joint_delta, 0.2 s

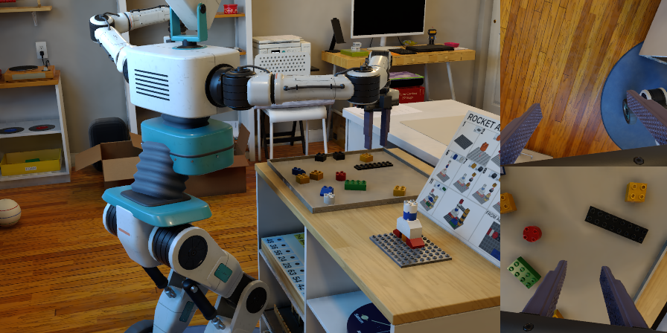R joints 90 49 -86 81 -90 95 135, 531 -320 113, -1 0 -100, 97 -23 -1, 50. L joints -9 110 17 93 111 -96 9, 383 503 239, 0 0 -100, 0 -100 0, 128. Torso joints 243. Base. Camera -940 -1389 640, 63 71 -32, 74 -67 -3

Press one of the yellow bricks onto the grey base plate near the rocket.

R494377498370487487471500 L500500500500500500500500 B500500500
